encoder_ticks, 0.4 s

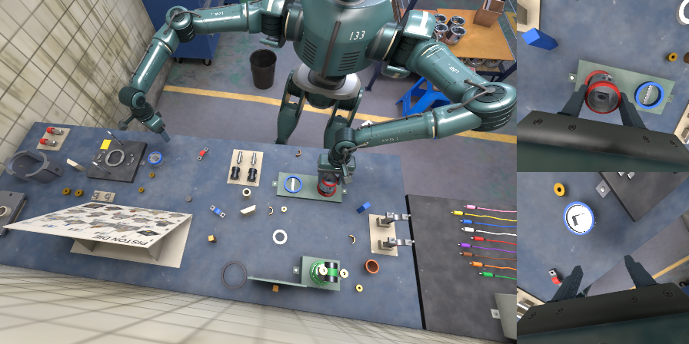R joints 95 64 -112 62 99 -77 11, 489 -543 922, -1 -1 -100, -25 -97 1, 76. L joints 109 32 -127 113 85 -61 95, 435 144 916, 17 6 -98, 25 -97 -2, 56. Torso joints 415. Base. Camera 814 56 1697, -37 -19 -91, -38 92 -4
3134,2781,777,2755,3180,1174,2168,76,3292,2407,608,3334,3012,1351,3125,56,415,0,0,2048

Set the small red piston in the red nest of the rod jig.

3134,2782,777,2755,3180,1175,2168,76,3289,2409,605,3336,3005,1354,3127,48,415,0,0,2048
